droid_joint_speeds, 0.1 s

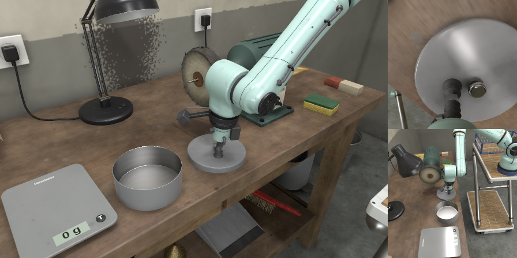R joints -66 -63 -124 122 -86 47 -155, 416 -557 18, 2 -6 -100, -43 -90 5, 0. Camera 825 -135 463, -52 -66 -53, -79 61 1

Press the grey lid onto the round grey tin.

[0.00, 0.00, 0.00, 0.00, 0.00, 0.00, 0.00, 1.00]
